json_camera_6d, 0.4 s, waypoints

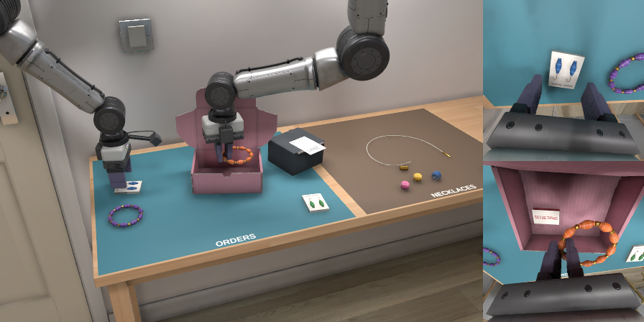R -46 -17 1094, 1 86 51, 97 -13 21, 12. L -315 38 1118, 1 86 52, 6 52 -85, 65. Base. Camera 650, -1 -86 -52
{"right": {"position": [-0.046, -0.017, 1.094], "rotation": [-0.249, -0.493, 0.834, 0.968, -0.134, 0.211], "gripper": 0.012}, "left": {"position": [-0.315, 0.038, 1.118], "rotation": [0.998, -0.039, 0.043, 0.057, 0.516, -0.855], "gripper": 0.065}, "base": [0.000, 0.000, 0.000]}

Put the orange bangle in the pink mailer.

{"right": {"position": [-0.043, -0.027, 1.114], "rotation": [-0.273, -0.496, 0.824, 0.962, -0.147, 0.230], "gripper": 0.010}, "left": {"position": [-0.315, 0.038, 1.118], "rotation": [0.998, -0.039, 0.043, 0.057, 0.516, -0.855], "gripper": 0.065}, "base": [0.000, 0.000, 0.000]}
